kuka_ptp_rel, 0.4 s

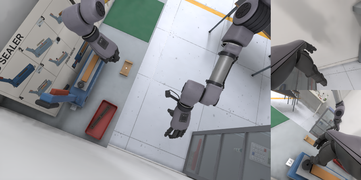R joints -16 37 104 70 -72 -72, 320 -346 85, 0 0 -100, 27 96 0, 35, tips 15 24 124, 23 74 125, 5 74 126, -11 40 66, -27 38 59. L joints 29 -16 35 147 31 -154, 568 -19 -3, 0 0 -100, -100 0 0, 96, tips 15 12 123, 26 -105 124, 5 -106 125, -16 -106 122, -40 -102 103. Torso joints 614. Base. Camera 674 -308 774, -29 14 -95, -10 98 18

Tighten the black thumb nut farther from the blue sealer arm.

R: PTP_REL {A1 -1.68, A2 5.03, A3 -1.88, A4 5.50, A5 2.93, A6 -2.56}
R: GRIP(34.0)
R: SET_thumb({thumb_x 0.3, thumb_y 0.8, thumb_z 0.4})
R: SET_index({index_x 0.5, index_y -2.3, index_z -0.1})
R: SET_middle({middle_x 0.0, middle_y -2.4, middle_z 0.0})
L: PTP_REL {A1 -0.16, A2 -0.03, A3 0.20, A4 0.03, A5 0.06, A6 -0.08}
